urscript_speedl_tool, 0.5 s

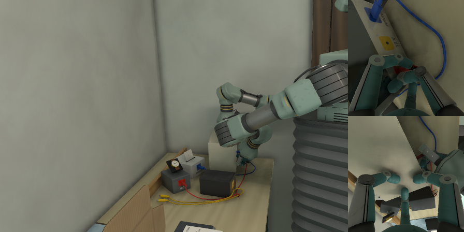R 218 476 1365, -2 100 1, 31 1 -95, 29, tips 0 -22 132, 20 13 131, -20 8 132. L 272 591 1359, -31 80 52, 87 45 -18, 22, tips 0 -25 97, 11 11 124, -7 15 122. Base. Camera 625, -2 24 97, 100 8 0

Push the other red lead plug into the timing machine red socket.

speedl(in_tool([-0.012, -0.008, -0.011, 0.00, 0.00, 0.00]), a=5) # right
rq_move(187) # right
set_thumb([0.000, 0.000, 0.000]) # right
set_index([0.000, -0.002, 0.001]) # right
set_middle([0.001, 0.005, 0.000]) # right
speedl(in_tool([0.008, 0.034, -0.015, 0.00, 0.00, 0.00]), a=5) # left
rq_move(243) # left
set_thumb([0.000, 0.000, 0.000]) # left
set_index([0.000, 0.000, 0.000]) # left
set_middle([0.000, 0.000, 0.000]) # left
set_base([0.001, 0.000, 0.001])
